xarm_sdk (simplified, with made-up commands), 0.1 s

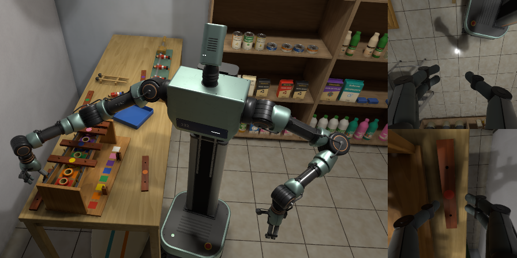R 408 -710 71, 0 0 -100, 26 -97 0, 48, tips 0 -33 146, 12 32 147, -12 32 147. L 309 381 76, 0 0 -100, -99 -14 0, 48, tips 0 33 145, 12 -32 146, -12 -31 147. Base. Camera 1070 201 1260, -72 -18 -67, -29 96 5
right.set_servo_cartesian([408.2, -709.8, 71.2, -179.8, 0.2, 14.9])
right.set_gripper_position(321)
right.move_thumb(0.0, -33.0, 145.7)
right.move_index(11.5, 31.9, 146.7)
right.move_middle(-11.5, 31.8, 146.8)
left.set_servo_cartesian([309.1, 380.8, 76.3, -180.0, -0.1, -82.2])
left.set_gripper_position(321)
left.move_thumb(0.0, 33.1, 145.2)
left.move_index(11.5, -31.7, 146.3)
left.move_middle(-11.5, -31.5, 146.8)
base.move(0.0, 0.0, 0.0)

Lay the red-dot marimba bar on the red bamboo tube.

right.set_servo_cartesian([405.7, -701.1, 57.0, -179.8, 0.1, 14.9])
right.move_thumb(0.0, -33.3, 145.8)
right.move_index(11.5, 32.2, 146.7)
right.move_middle(-11.5, 31.8, 146.7)
left.set_servo_cartesian([309.3, 380.8, 76.0, -180.0, -0.1, -82.2])
left.set_gripper_position(324)
left.move_thumb(0.0, 33.4, 145.2)
left.move_index(11.5, -31.9, 146.3)
left.move_middle(-11.5, -31.7, 146.8)
base.move(0.1, 0.1, 0.0)
